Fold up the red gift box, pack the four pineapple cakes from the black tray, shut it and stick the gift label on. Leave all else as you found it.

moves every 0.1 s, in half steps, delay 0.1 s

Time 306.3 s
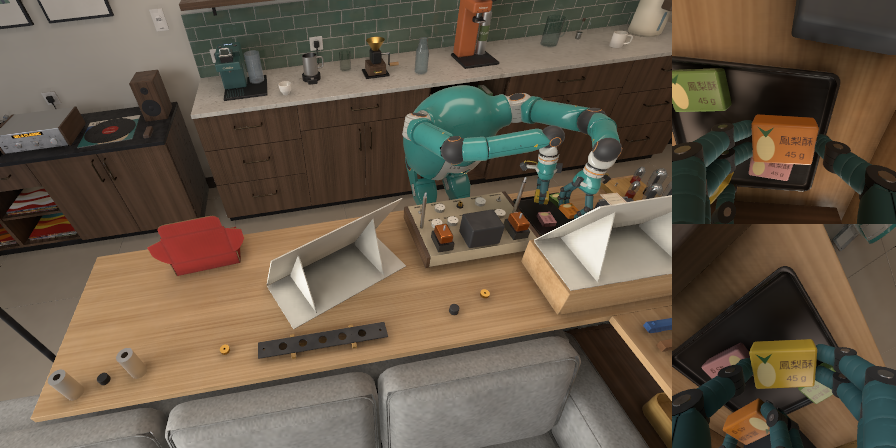C543 R671725521513599495539500592053t500465645i512535647m488535646e590683534 L689725500487599497521500402054t500536645i512465647m488465646e722684570

R411440530500562500500e420452501 L505448556500446500500
R389454539502574499500e399460502 L506464570500434500500
R385460541503578501500e403464509 L505478575500430500500
R382462540503580501500e404464517 L505484575502428499500
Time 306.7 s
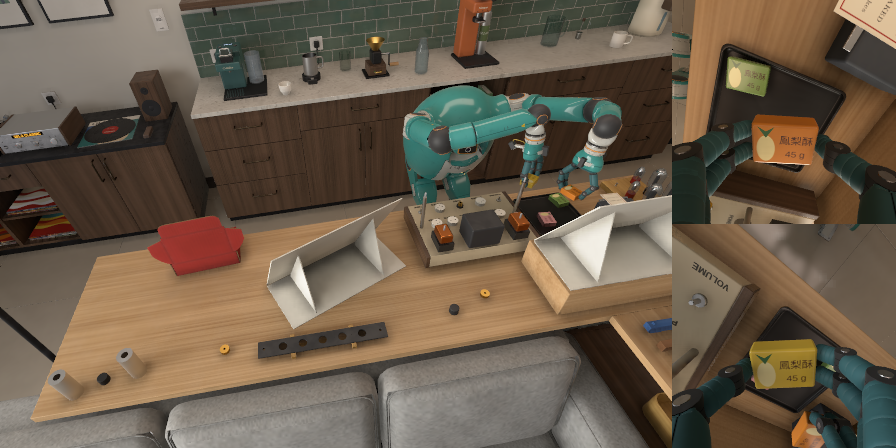C543 R655714526511599490570500571053t500465645i512535647m488535646e576675534 L689715510488599492552499414054t500536645i512465647m488465646e730680577

R393466538503574501500e412470521 L505484575502428499500
R432480524503546501500e446482515 L503482575500430500500
R474494509503518501500 L503484575500428500500
R498500501 L506486572503428501500
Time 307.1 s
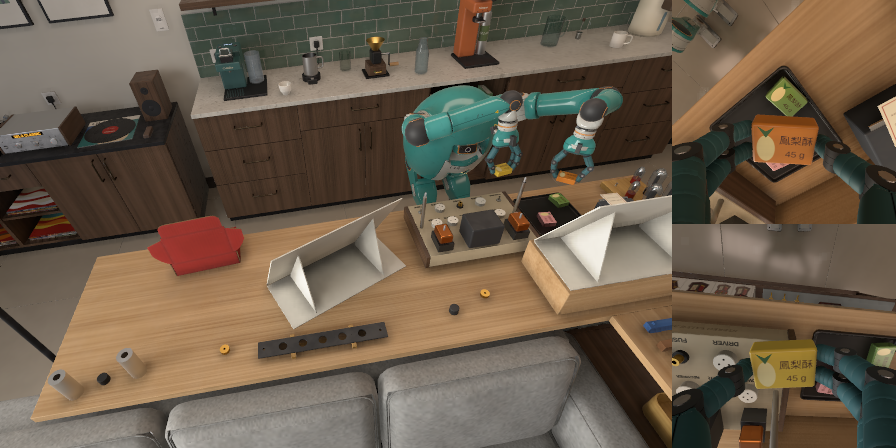C543 R633707533505599486596499529053t500465646i512535647m488535646e558669537 L690711528495599486591498458054t500535645i512465647m488465646e741674591

L506484572503430501500e520476544
L505482573500430500500e515474541
L503482569500432500500e513478538
L502490542502458499500
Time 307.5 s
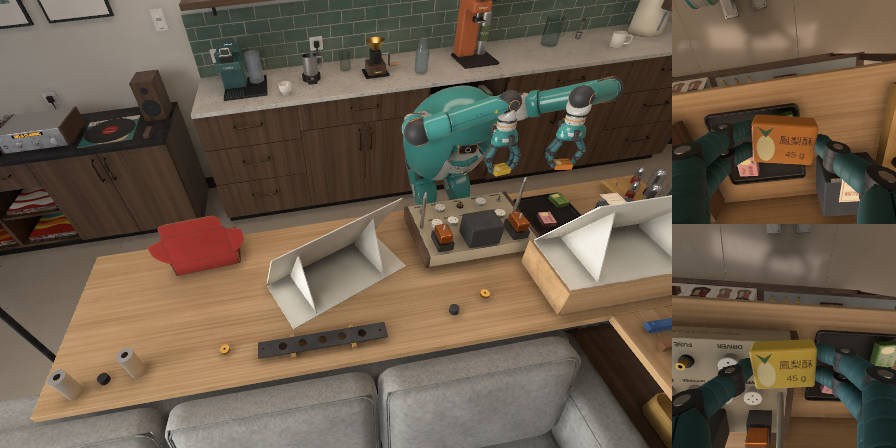C543 R633707533504599487596500529053t500465646i512535647m488535646e558669537 L691708544503599485600499510054t500536645i512465647m488465646e745669600

L500498513502486499500
hold
hold
hold
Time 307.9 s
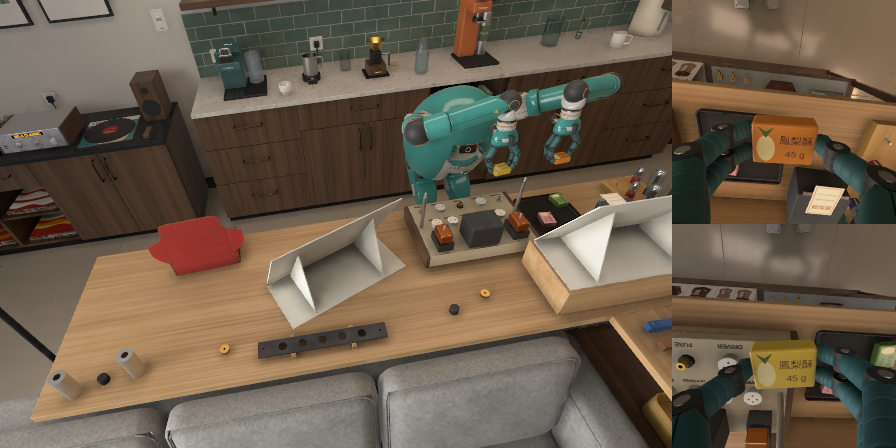C543 R633707533504599487596500529053t500465646i512535647m488535646e558669537 L692707547504599486598499522054t500535645i512465647m488465646e745669601

hold
B500498500
B500496500
B499495500
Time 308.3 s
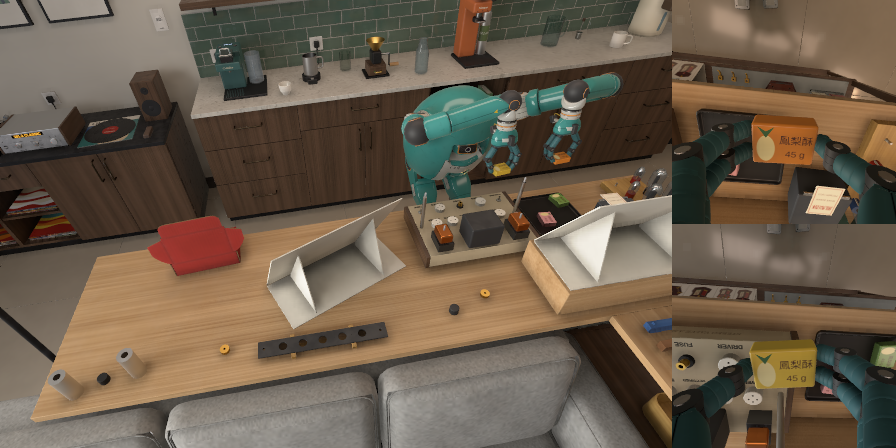C543 R633707533504599487596500529053t500465646i512535647m488535646e558669537 L691707547504599487598499522054t500536645i512465647m488465646e744669600

B499493500
B499492500
L500500500 B499490500
B498489499
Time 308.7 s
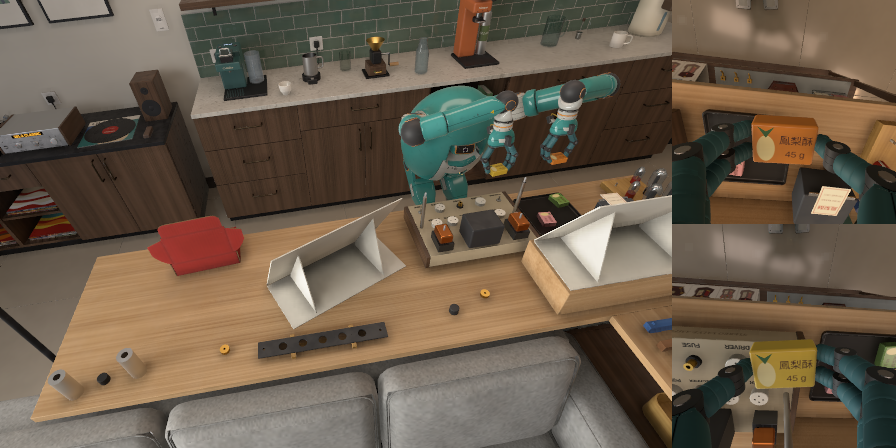C543 R629707532504599487596500529053t500465646i512535647m488535646e554669537 L688707547504599487598499522054t500536645i512465647m488465646e741669600

B498488499
B498486500
B498484500
B498483499
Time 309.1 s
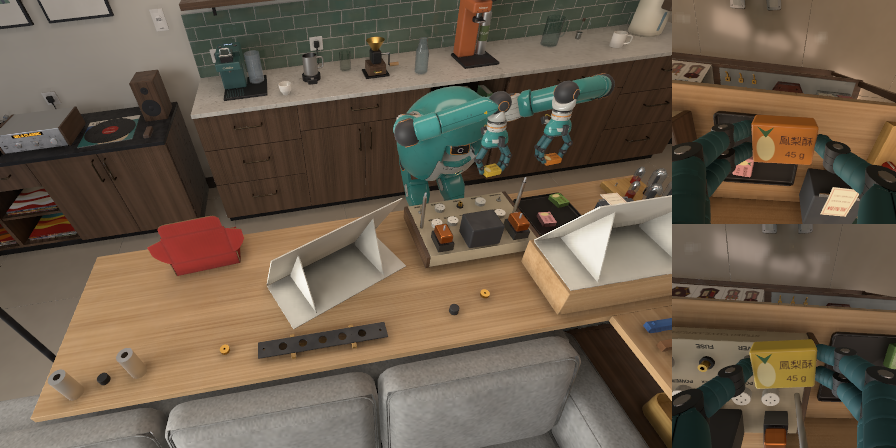C543 R623707532504599487596500529053t500465646i512535647m488535646e548669536 L682707546504599486598499522054t500536645i512465647m488465646e735669599

B498482499
B498481500
B497480500
B497478499
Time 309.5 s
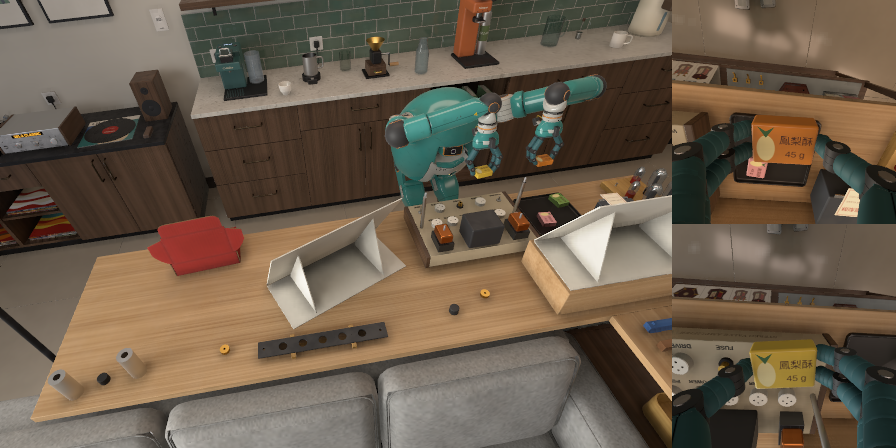C543 R615707531504599487596500528053t500465646i512535647m488535646e540669535 L673707545504599487598499521054t500536645i512465647m488465646e727669598

B497476499
B497475499
B497474500
B496474500
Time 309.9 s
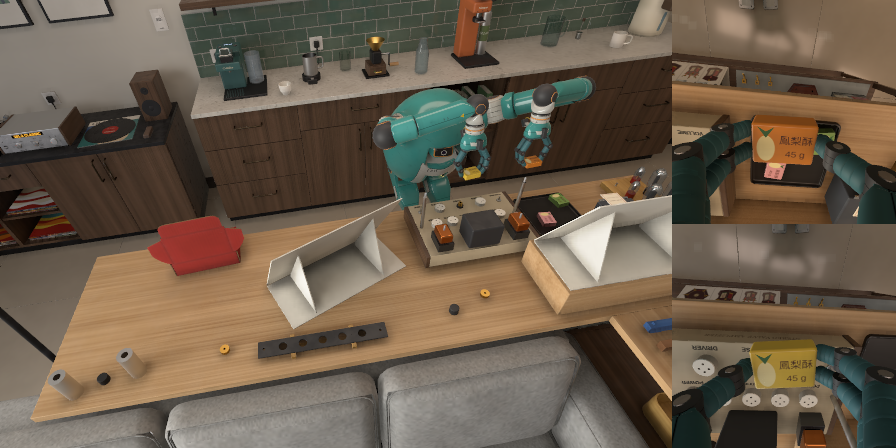C543 R605707529504599487596500528053t500465646i512535647m488535646e532669535 L664707543504599487598499521054t500536645i512465647m488465646e719669597

B496473499
B496471499
B496469499
B496468499
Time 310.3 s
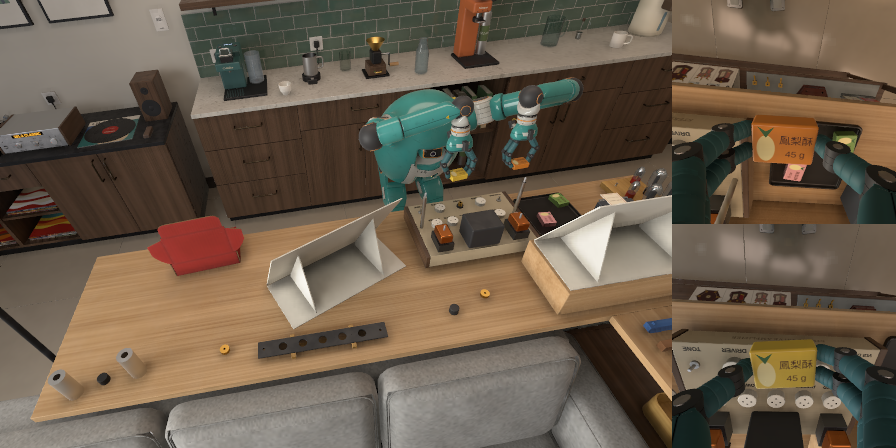C543 R593707528504599487596500528053t500465646i512535647m488535646e520669533 L651707542504599486598499521054t500536645i512465647m488465646e707669595

B496468499
B496467499
B496467499
B495466499
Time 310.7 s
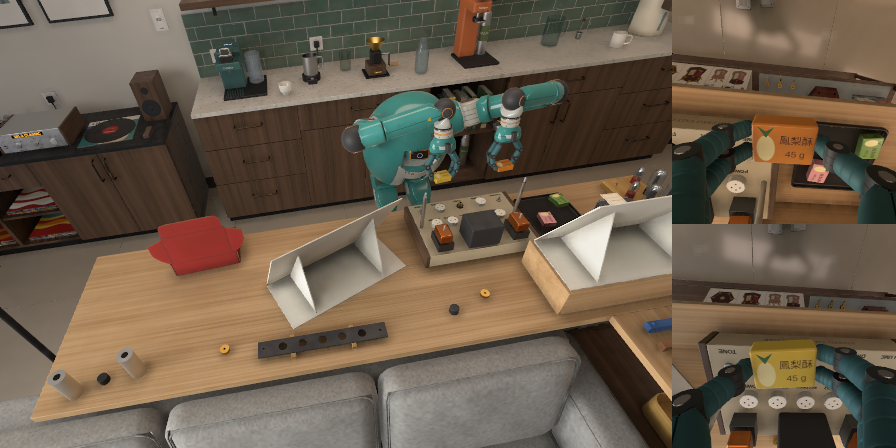C543 R577707526504599487596500528053t500465646i512535647m488535646e501669531 L635707540504599486598499521054t500536645i512465647m488465646e689669593

B495464499
B495463499
B495463499
B495462499
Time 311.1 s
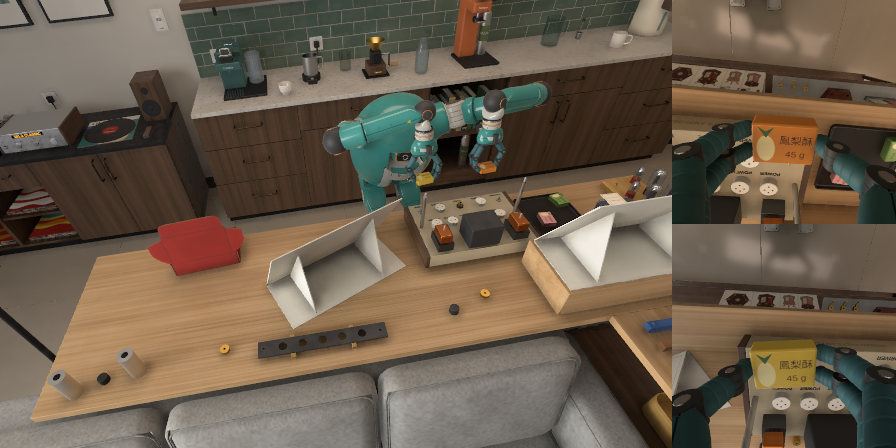C543 R562707525504599487596500527053t500465646i512535647m488535646e489669530 L621707538504599486598499520054t500535645i512465647m488465646e677669591

B495461499
B495461499
B495461499
B495460499
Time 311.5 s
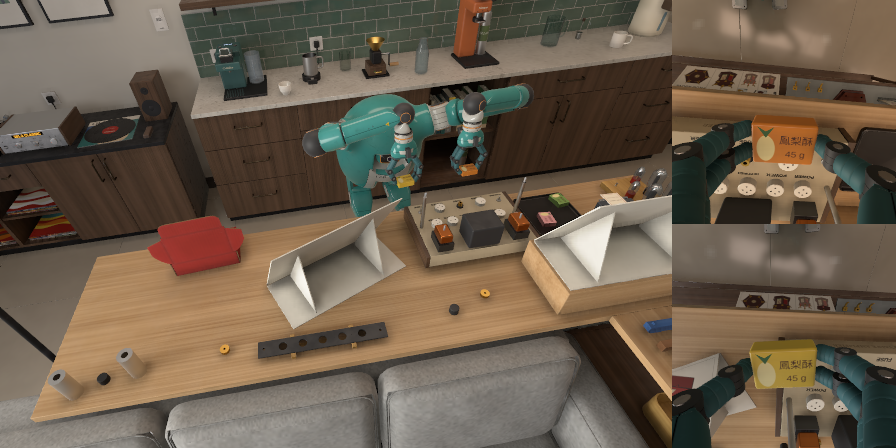C543 R543707523504599487596500527053t500465646i512535647m488535646e468669528 L602707536504599486598499520054t500535645i512465647m488465646e656669588

B495460499
B495459499
B495459499
B495459499
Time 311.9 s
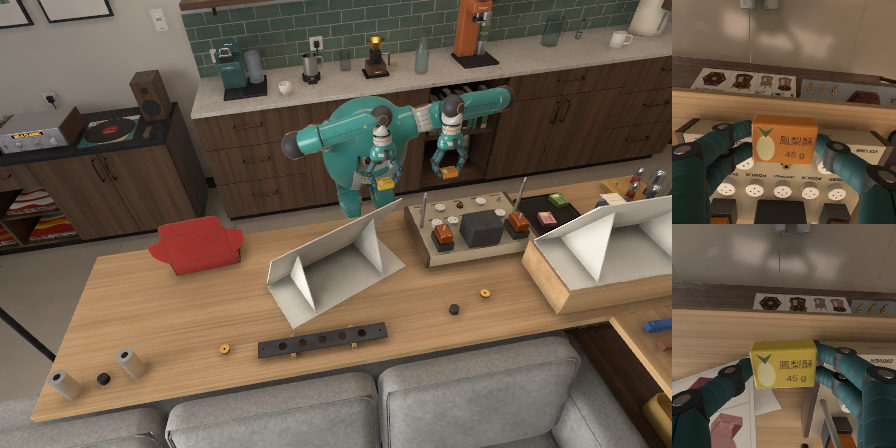C543 R528707521504599487596500527053t500465646i512535647m488535646e455669527 L586707534504599486598499520054t500536645i512465647m488465646e643669587

B494459499
B494458499
B494458499
B495458499
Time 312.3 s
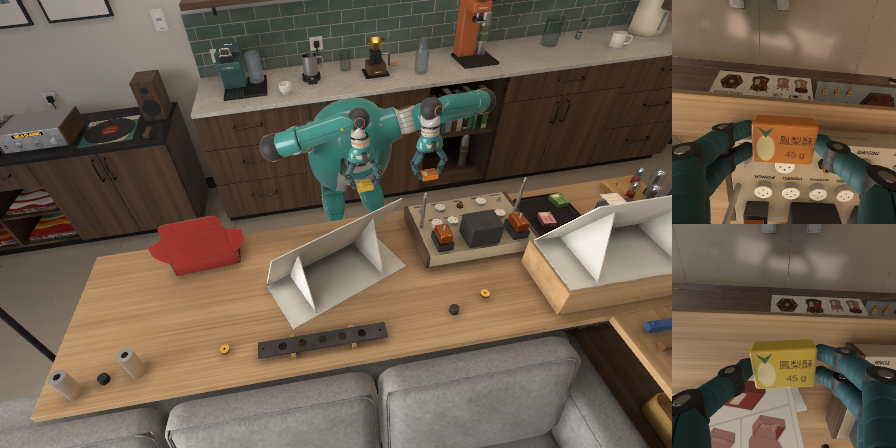C543 R507707519504599487596500526053t500465646i512535647m488535646e432669525 L565707532504599486598499519054t500536645i512465647m488465646e620669584

B495458499
B495458499
B494459499
B494459499
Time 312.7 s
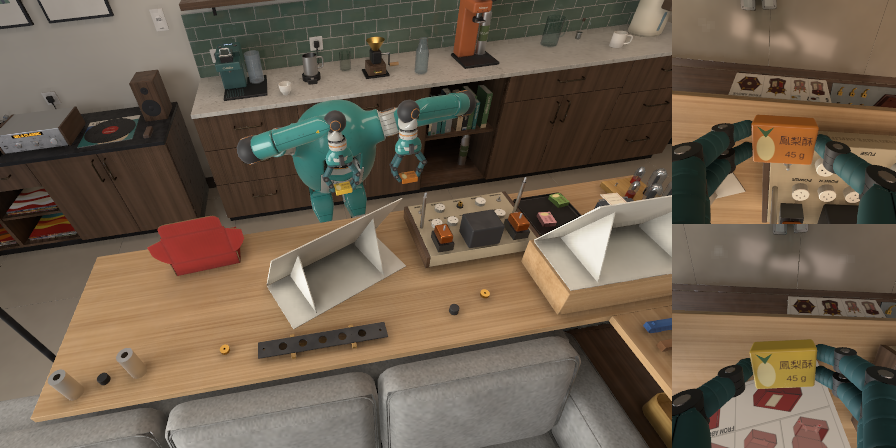C543 R491707517504599487597500526053t500465646i512535647m488535646e418669524 L549707530504599486598499519054t500536645i512465647m488465646e606669582

B495459499
B495459499
B495460499
B495460499
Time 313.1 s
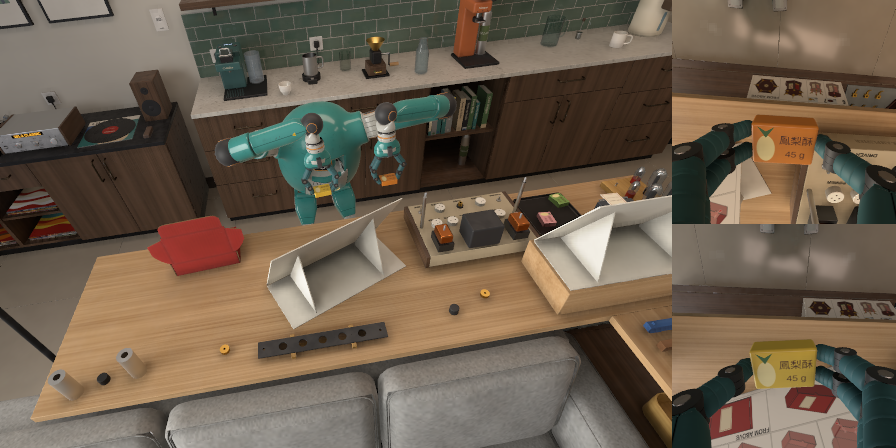C543 R470707515504599487597500526053t500465646i512535647m488535646e395669522 L529707528504599486598499519054t500535645i512465647m488465646e584669580

B495460499
B495461499
B495462499
B495462499
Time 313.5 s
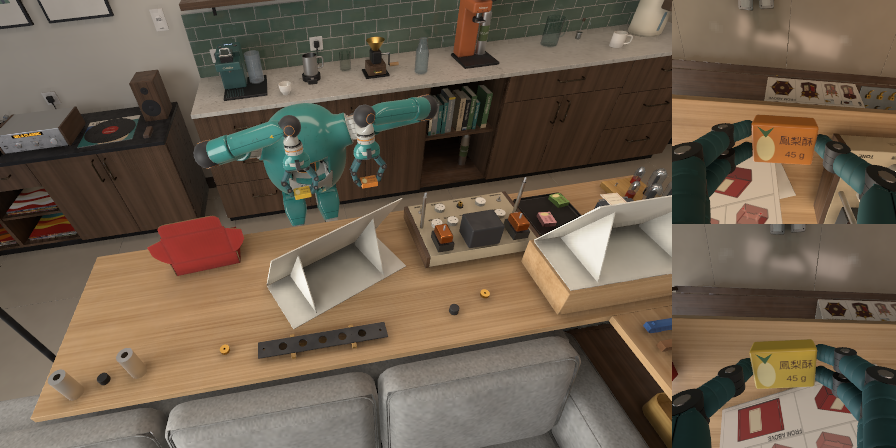C543 R453707514504599487597500526053t500465646i512535647m488535646e378669520 L512707526504599486598499519054t500536645i512465647m488465646e567669578

B495463499
B495463499
B495464499
B495465499
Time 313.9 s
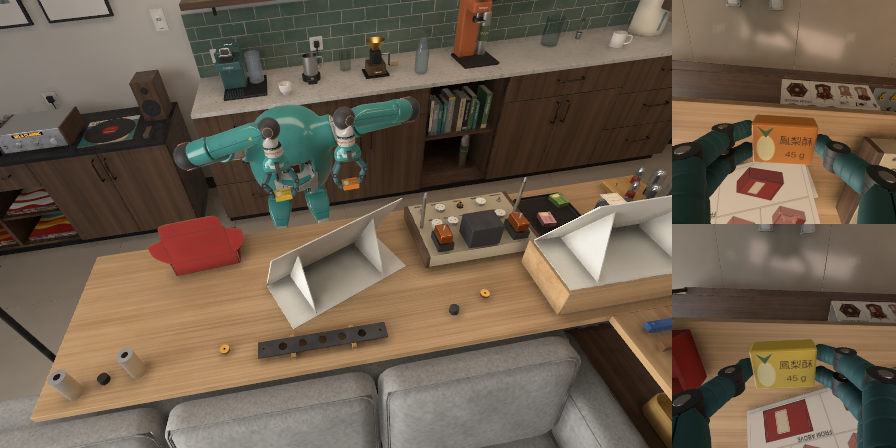C543 R436707512504599487597500525053t500465646i512535647m488535646e362669519 L495707524504599486598499518054t500536645i512465647m488465646e550669576

B496467499
B496467499
B496468499
B496469499
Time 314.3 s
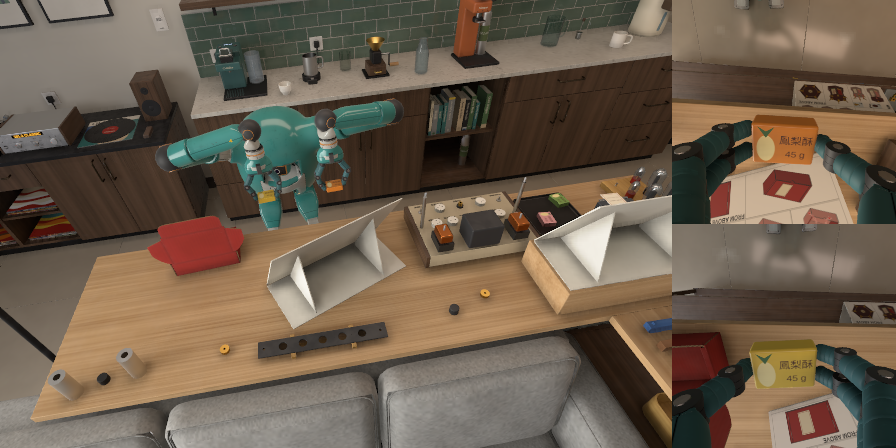C543 R422707511504599487597500525053t500465646i512535647m488535646e347669518 L481707523504599486598499518054t500536645i512465647m488465646e536669574

B496470499
B496470499
B496471500
B496473500
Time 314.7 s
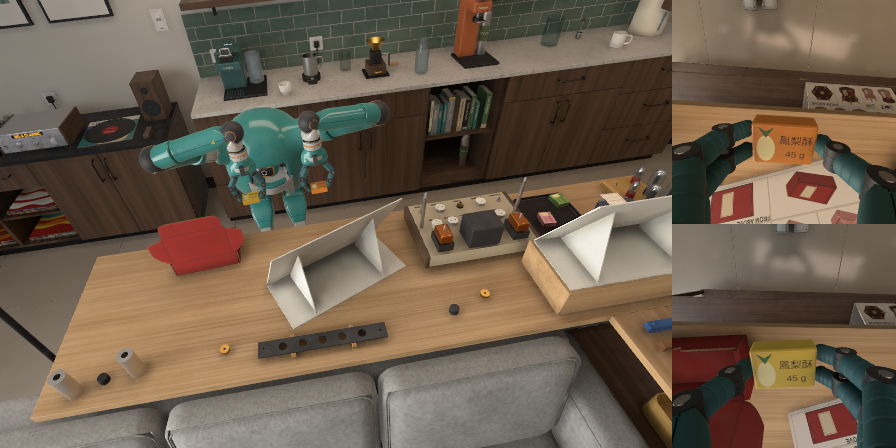C543 R410707510504599487597500525053t500465646i512535647m488535646e337669518 L469707522504599486598499518054t500536645i512465647m488465646e526669573

B497475499
B497476499
B497477499
B497478500
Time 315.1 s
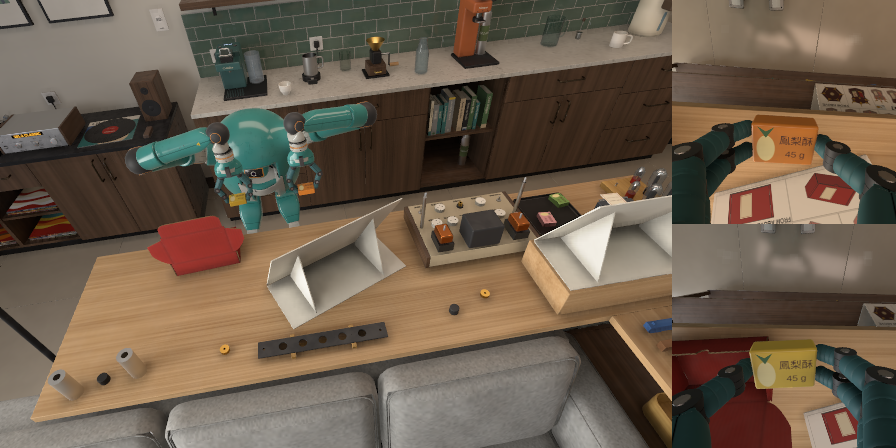C543 R398707509504599487597500525053t500465646i512535647m488535646e323669517 L457707521504599486598499518054t500536645i512465647m488465646e512669572

B497479500
B497480500
B498482499
B498483499
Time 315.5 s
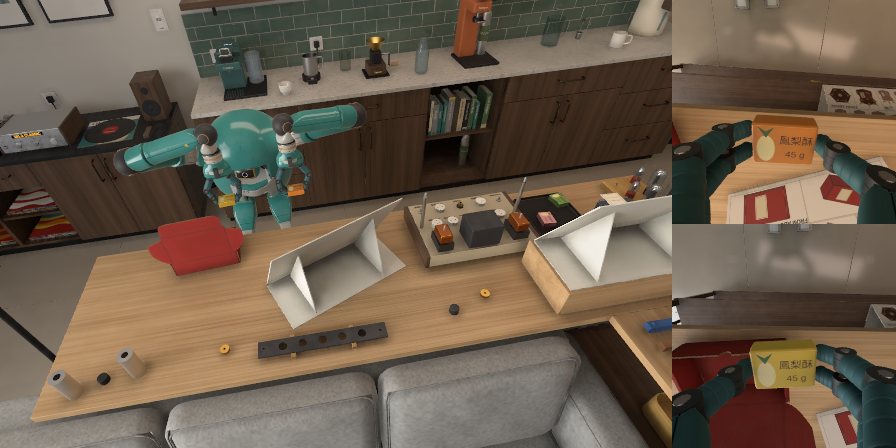C543 R390707508504599487597500525053t500465646i512535647m488535646e316669516 L449707520504599486598499517054t500536645i512465647m488465646e505669571

B498485499
B498486500
B499488500
B499489500
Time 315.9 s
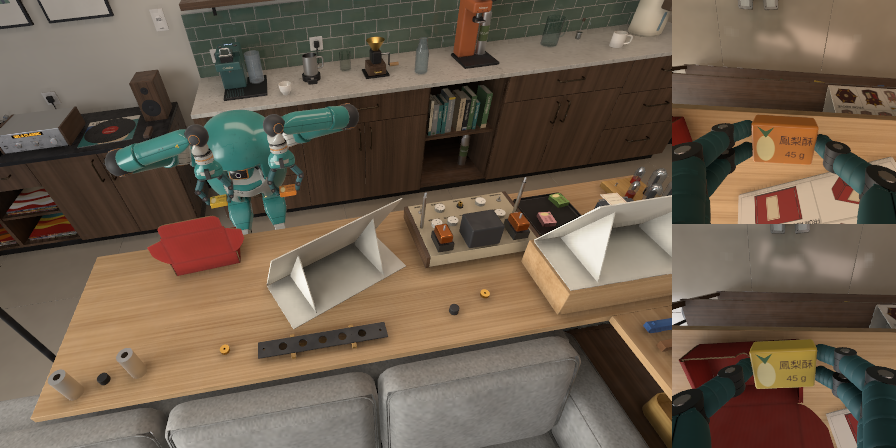C543 R383707508504599487597500524053t500465646i512535647m488535646e309669516 L442707520504599486598499517054t500536645i512465647m488465646e498669570

B499490500
B499492500
B499493500
B499495499
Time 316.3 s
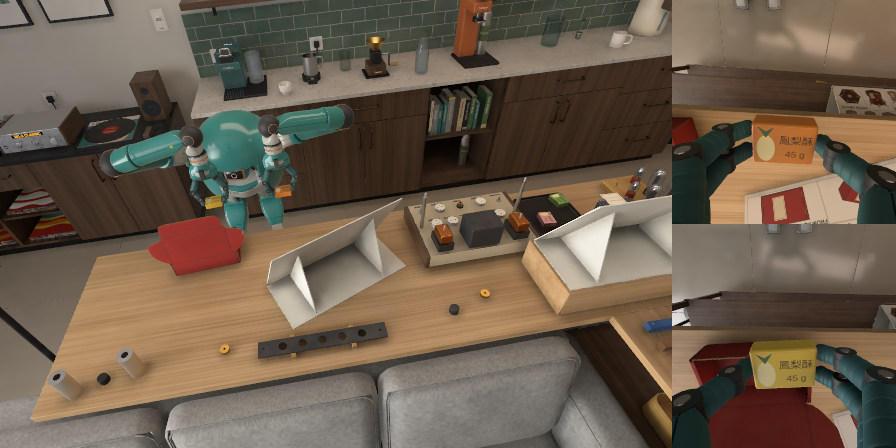C543 R379707507504599487597500524053t500465646i512535647m488535646e305669515 L438707519504599486598499517054t500535645i512465647m488465646e494669570

B499496500
hold
hold
Rt500510498i500494499
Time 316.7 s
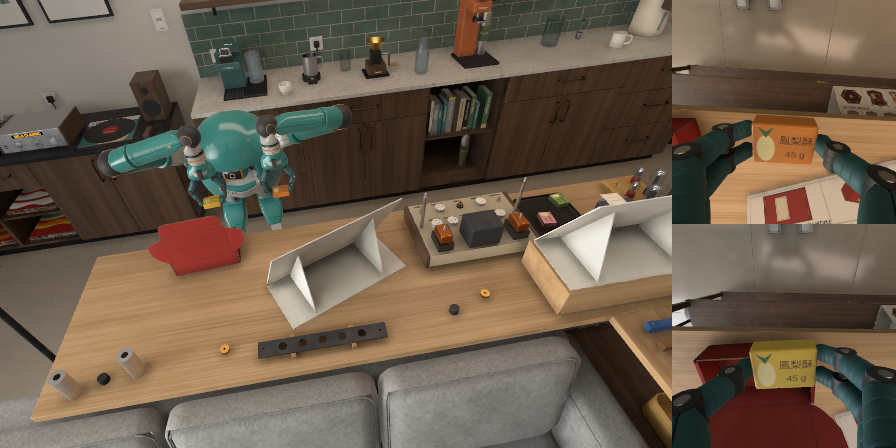C543 R378707507504599487597500524053t500465646i512535647m488535646e303669515 L437707519504599486598499517054t500536645i512465647m488465646e492669570

hold
hold
R486512460
R472524421
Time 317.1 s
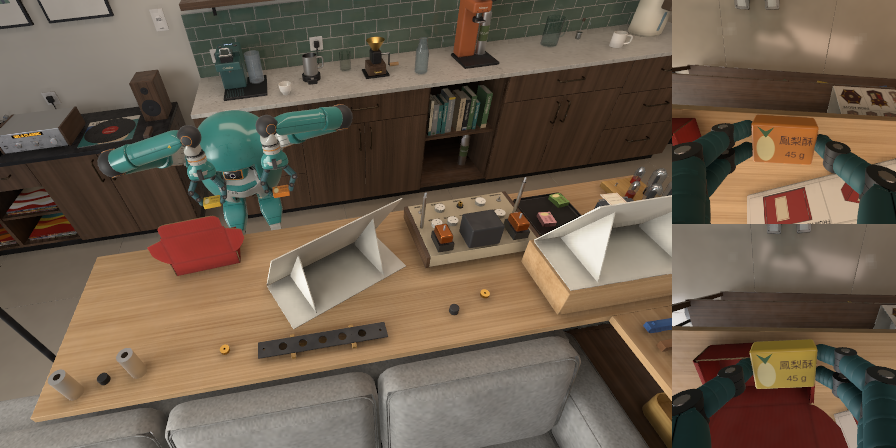C543 R377708504504599486597500525053t500465645i512536647m488535646e302670515 L437707519504599486598499517054t500536645i512465647m488465646e492669570

R463530403
R465530402
R467530406498500501500e490518495
R467532408
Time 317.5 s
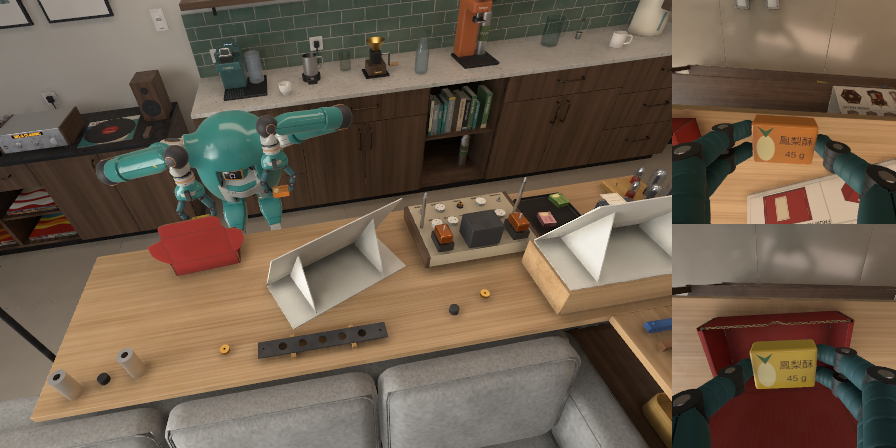C543 R371713486504599487597499525053t500465645i512535647m488535646e299676513 L437707519504599486598499517054t500535645i512465647m488465646e492669570

R476542413
R485554429
R493538458
R499512485498500501500
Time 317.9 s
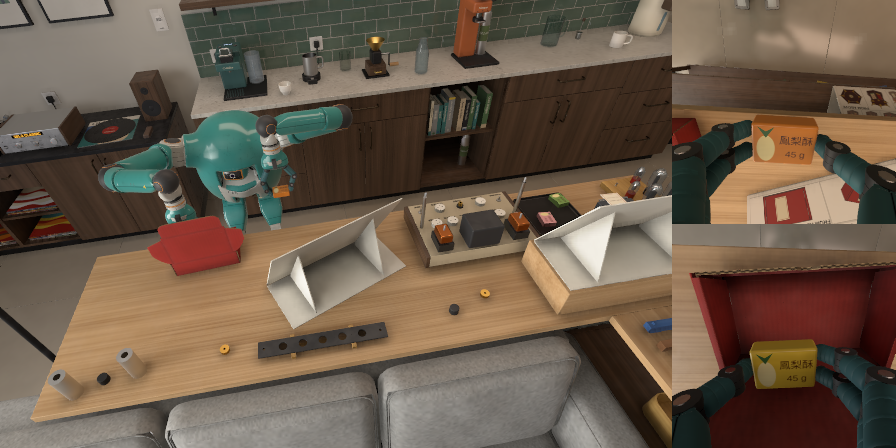C543 R367723469504599487597500524053t500465645i512535647m488535646e300682511 L437707519504599486598499517054t500536645i512465647m488465646e492669570

hold
hold
R501520502
R501542502
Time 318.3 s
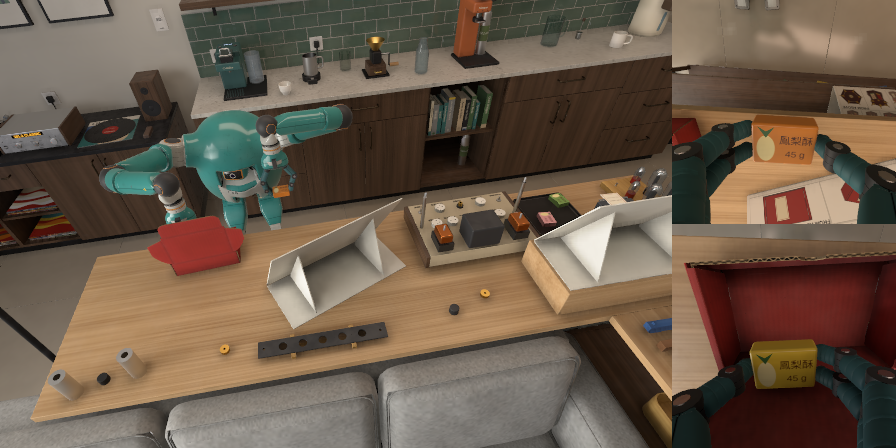C543 R367725469503599487597500525053t500465645i512535647m488535646e299683511 L437707519504599486598499517054t500536645i512465647m488465646e492669570

R501550502
R500548500
R500546500
R500542500
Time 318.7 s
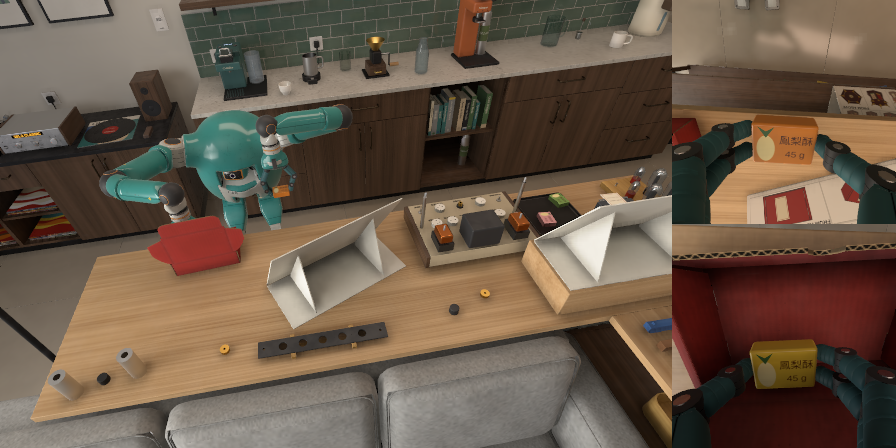C543 R367734469503599487597500525053t500465645i512535647m488535646e298687510 L437707519504599486598499517054t500536645i512465647m488465646e492669570

R500534500
R500522500e496500501
R498510501e498498501
hold
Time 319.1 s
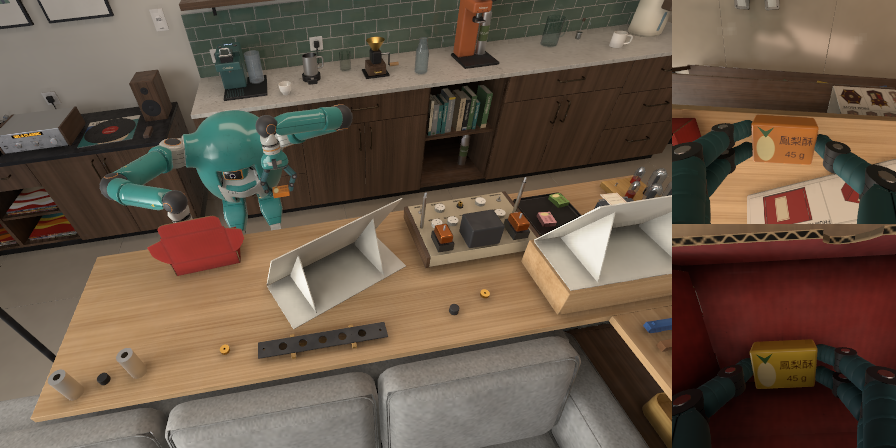C543 R367741469504599487597500525053t500465645i512536647m488535646e297689510 L437707519504599486598499517054t500536645i512465647m488465646e492669570

R500500500
hold
Rt500507499i500495500m500494500
Rt500502500i500498500m500498500
Rt500499500i500501500m500501500
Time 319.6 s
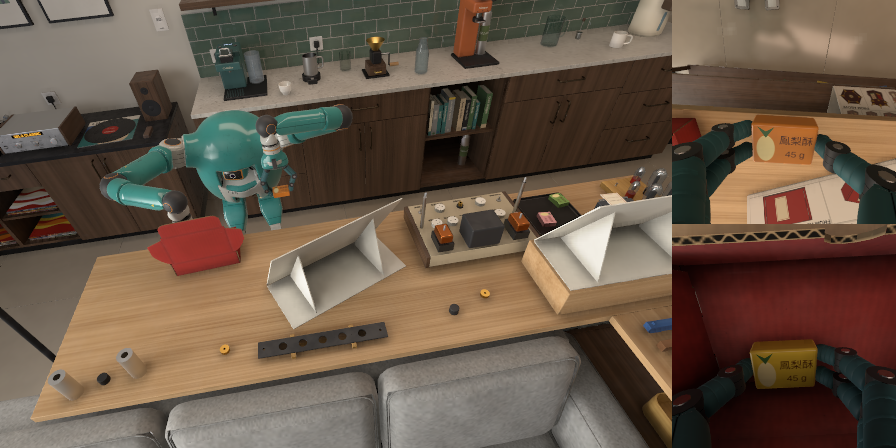C543 R367741469504599487597500525054t500464646i512536647m488536647e297689510 L437707519504599486598499517054t500535645i512465647m488465646e492669570

Rt500498500i500502500m500502500
Rt500497500i500503500m500503500
Rt500497500i500504500m500504500
Rt500497500i500502500m500502500
hold
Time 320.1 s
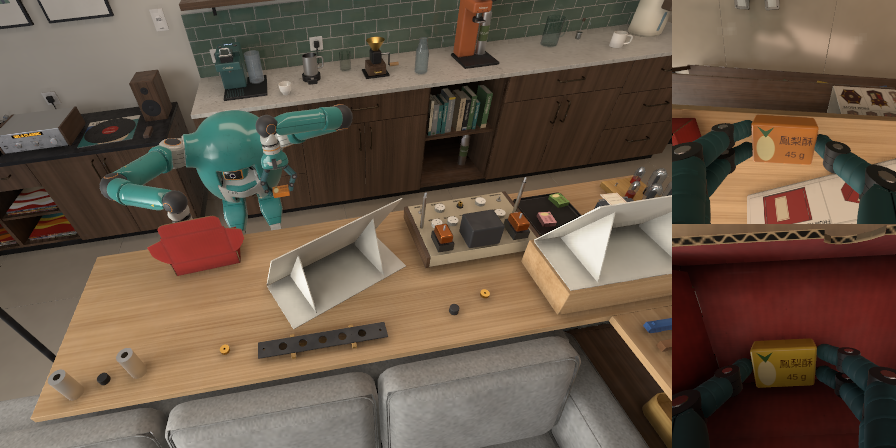C543 R367741469504599487597500525062t500461646i512540647m488539647e297689510 L437707519504599486598499517054t500535645i512465647m488465646e492669570

R500498500499502504500
R498492501496502518500t500499500m500501500
R498488501491500535500
R496486499489500542500
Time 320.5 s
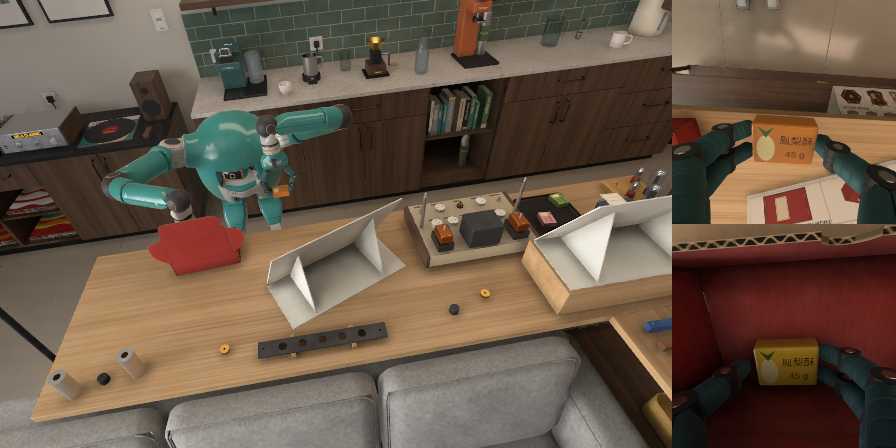C543 R366739469495599484597509524063t500459646i512540647m488540647e300688509 L437707519504599486598499517054t500535645i512465647m488465646e492669570

R490486497491500541500
R483488495493500539500e549478500
R482486496492500532500e537474504
R489470500496500508500e504464511
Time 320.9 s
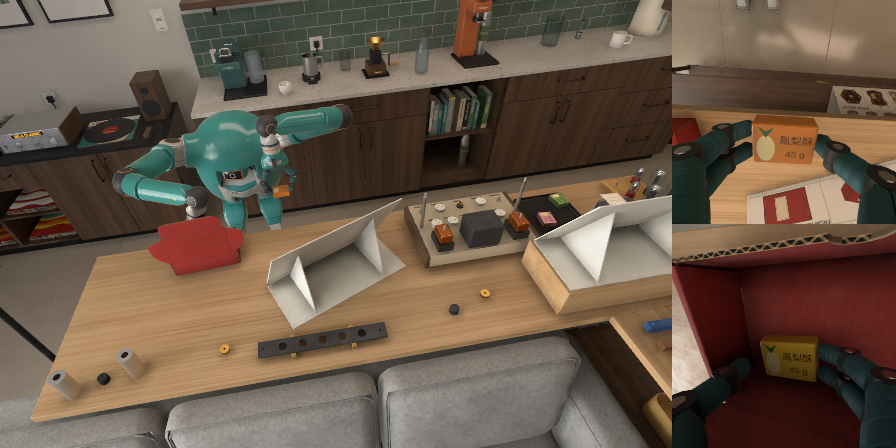C543 R363737468466591478590538522063t500459646i512540647m488540647e311684508 L437707519504599486598499517054t500535645i512465647m488465646e492669570

R497450503504498482500e471466514
R498428507509496461500e442474516
R494422513513488453500e424480520
R466436525511464464500
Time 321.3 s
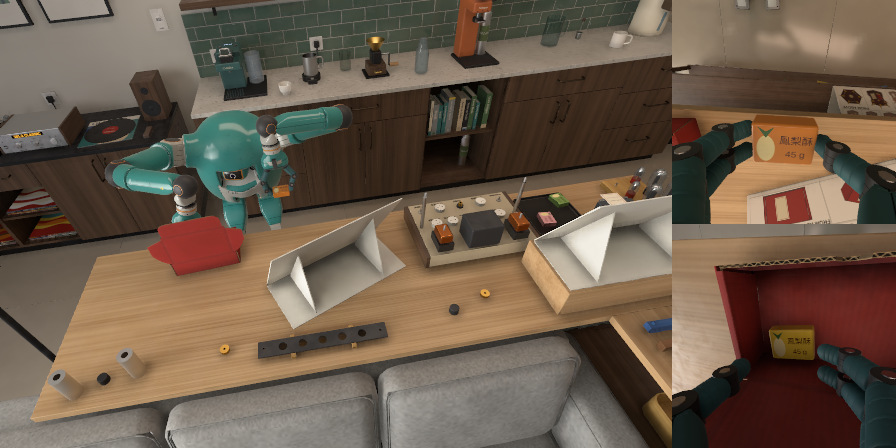C543 R362725469482596481594523526063t500459646i512540647m488540647e307677511 L437707519504599486598499517054t500536645i512465647m488465646e492669570

R437456533506442481500
R419470535503430490500
R415474536500426494500 L494500494
R415478536499428496500 L460506470
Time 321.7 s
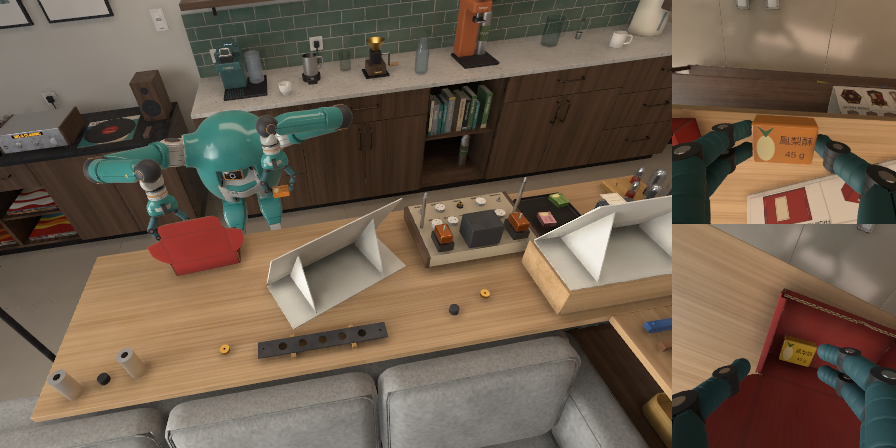C543 R347715477506598483572508569063t500459646i512540647m488540647e280678521 L436707519504599486598499517054t500536645i512465647m488465646e492669569

R415478535499428498500 L424512442
R414480533501428497500e427506558 L406516427
R422482532501432497500 L405514423
R452486521499456498500 L403514424
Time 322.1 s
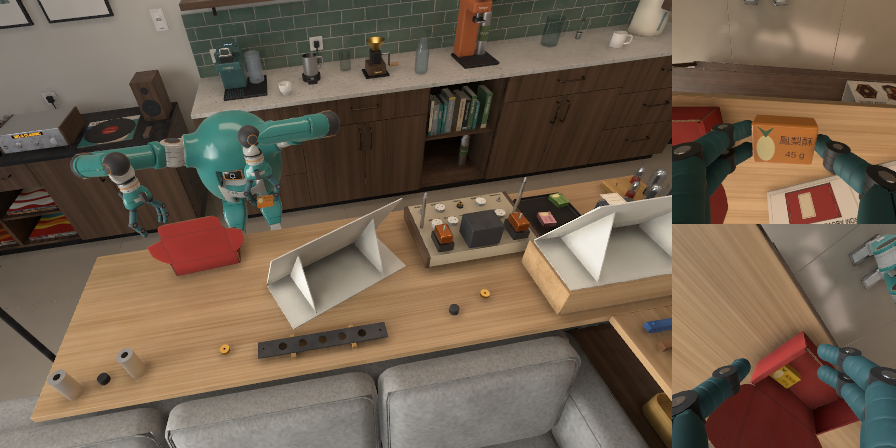C543 R329710484516598489527507596063t500459646i512540647m488540647e263679533 L418710504504599487598499517054t500536645i512465647m488465646e476668553

R486496507 L406514425
R500500500 L406516425
L405514423
R500500500500500500500 L406512425
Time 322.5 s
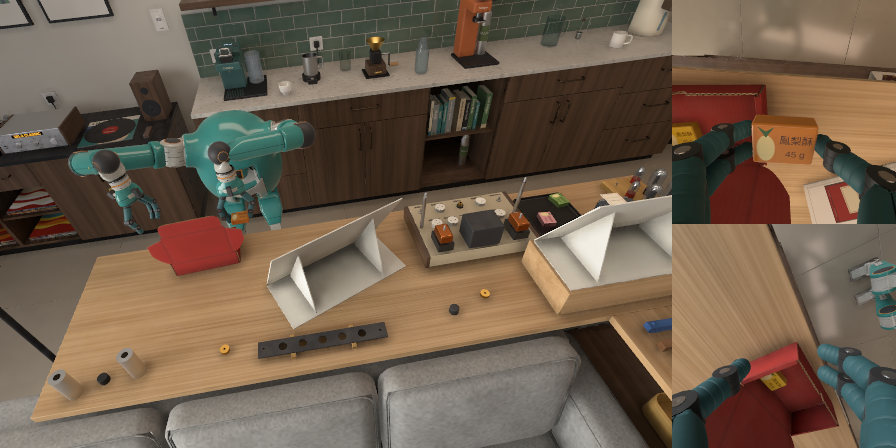C543 R328710485517598490521507598063t500459646i512540647m488540647e262680534 L400713490504599488598499517054t500536645i512465647m488465646e460669543

L407516425
L423532426
L444544433
L473532459
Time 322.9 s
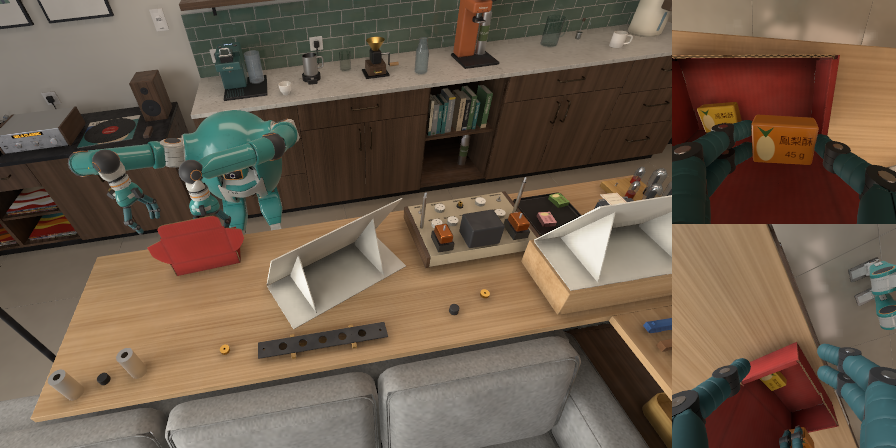C543 R327710485517598490521507598063t500459646i512540647m488540647e262680534 L382718474504599488598499517054t500536645i512465647m488465646e433674535

hold
hold
hold
L500500500498500501500
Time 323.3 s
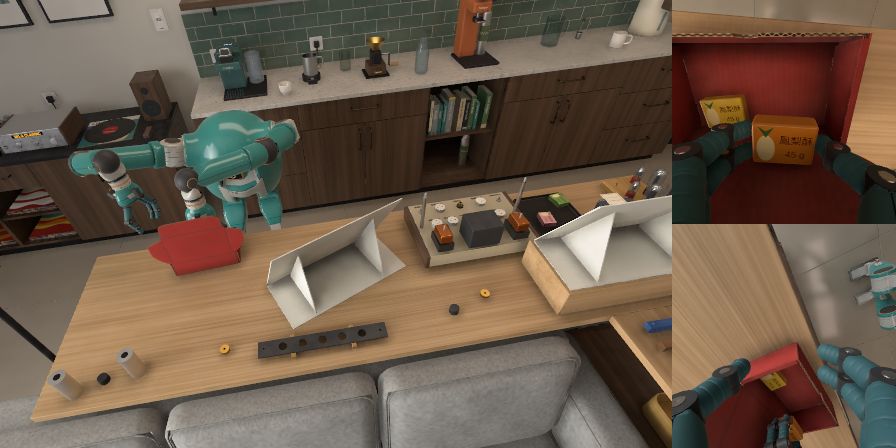C543 R328710485517598490521507598063t500459646i512540647m488540647e262680534 L381721471503599487598499517054t500536645i512465647m488465646e426678534

hold
L500510500
L496530499500502500500
L496544499
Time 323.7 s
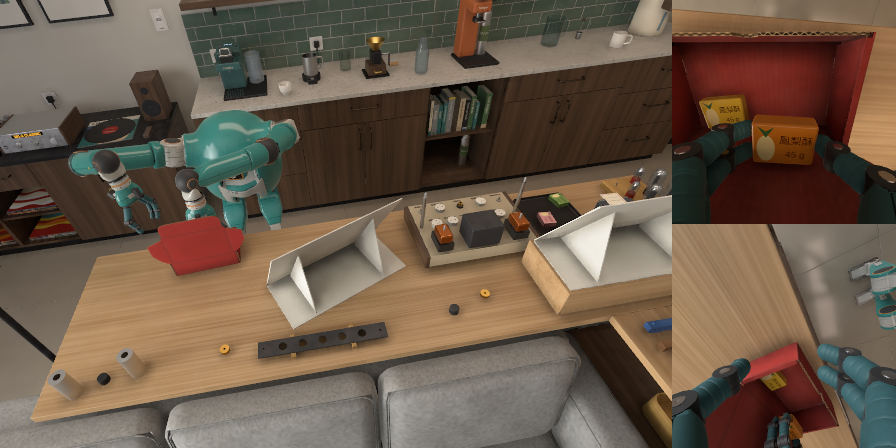C543 R328710485517598490521507598063t500459646i512540647m488540647e262680534 L380724471503599486599499517054t500536645i512465647m488465646e427679534

L496548501
L498548501
L499546503
L501538502
